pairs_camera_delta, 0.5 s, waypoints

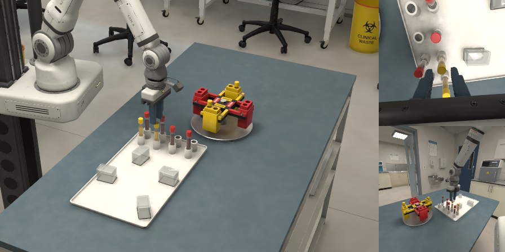R -110 -27 1873, -3 85 53, -47 45 -76, 31. Base. Camera 1093, 3 -85 -53

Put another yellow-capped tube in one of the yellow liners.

position x=+0 y=+20 z=+13 | base forward=+0 left=+0 turn_left=+0.0
